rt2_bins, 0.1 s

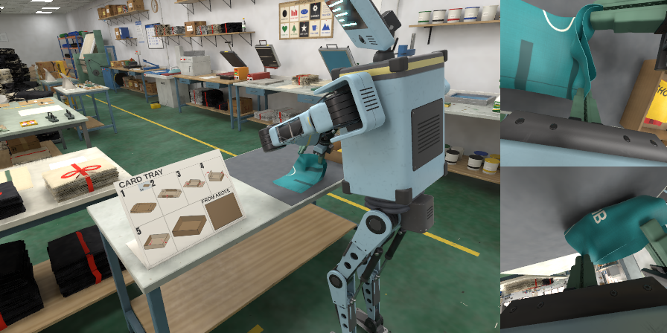R 444 -52 911, -15 76 -63, -99 -13 8, 2. L 332 -75 890, 30 -21 -93, 12 -96 26, 2. Base. Camera -526 1073 1474, 71 -58 -40, -64 -76 -5

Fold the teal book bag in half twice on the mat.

0 127 140 130 120 128 128 245 127 139 130 115 127 128 255 128 128 128
